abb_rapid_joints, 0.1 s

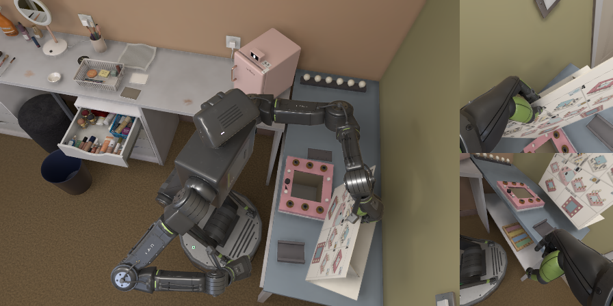R joints -40 56 21 135 85 -62 -25, 237 -245 118, -18 20 -96, 65 76 3, 26, tips 15 18 124, 15 75 126, 6 43 74, -10 40 66, -21 39 59. L joints 103 16 -81 82 72 -95 70, 547 29 380, -13 -1 -99, -98 -13 13, 0, tips 14 -38 124, 23 -50 125, 4 -51 123, -10 -43 56, -22 -42 51. Torso joints 444. Base. Camera 331 -484 1441, -24 43 -87, 88 48 0
T_ROB_R: MoveAbsJ [-40.2,56.1,21.2,135.0,85.5,-62.2,-24.8], vmax, fine, tool0;
T_ROB_R: g_MoveTo 26.4;
T_ROB_R: Set_thumb [14.8,17.9,124.3];
T_ROB_R: Set_index [15.0,75.4,125.7];
T_ROB_R: Set_middle [6.4,43.3,74.0];
T_ROB_R: Set_ring [-9.9,39.7,65.7];
T_ROB_R: Set_little [-21.0,39.2,59.4];
T_ROB_L: MoveAbsJ [103.1,16.3,-81.2,82.0,72.3,-95.5,70.4], vmax, fine, tool0;
T_ROB_L: g_MoveTo 0.0;
T_ROB_L: Set_thumb [13.5,-38.5,123.7];
T_ROB_L: Set_index [22.9,-49.8,125.5];
T_ROB_L: Set_middle [4.2,-51.1,123.1];
T_ROB_L: Set_ring [-10.3,-43.1,56.0];
T_ROB_L: Set_little [-22.0,-41.8,51.0];
Set_torso [443.9];
Set_base [0.0,0.0,0.0];

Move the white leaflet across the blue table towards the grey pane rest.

T_ROB_R: MoveAbsJ [-40.1,56.2,21.1,135.1,85.3,-62.1,-24.6], vmax, fine, tool0;
T_ROB_R: g_MoveTo 26.2;
T_ROB_R: Set_thumb [14.8,17.5,124.3];
T_ROB_R: Set_index [15.0,75.1,125.7];
T_ROB_R: Set_middle [6.4,43.4,74.2];
T_ROB_R: Set_ring [-9.9,39.8,65.8];
T_ROB_R: Set_little [-21.6,39.2,59.0];
T_ROB_L: MoveAbsJ [103.1,16.4,-81.2,82.0,72.3,-95.5,70.3], vmax, fine, tool0;
T_ROB_L: Set_thumb [19.3,-68.2,109.3];
T_ROB_L: Set_index [18.8,-33.5,117.7];
T_ROB_L: Set_middle [5.1,-38.4,115.5];
T_ROB_L: Set_ring [-10.6,-42.6,55.7];
T_ROB_L: Set_little [-21.4,-41.3,51.4];
Set_base [0.9,-4.3,-5.5];
